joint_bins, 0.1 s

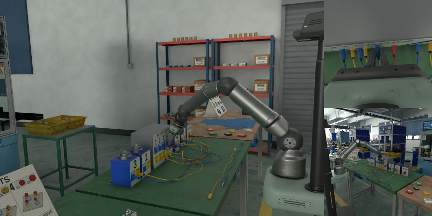R joints -2 44 -28 83 43 38 -44, 708 -163 109, 42 0 -91, -1 -100 0, 13. Torso joints 519. Base. Camera 52 1442 587, 40 -91 -15, -92 -40 -3

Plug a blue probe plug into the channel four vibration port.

128 128 128 128 128 128 128 56 128 128 128 128
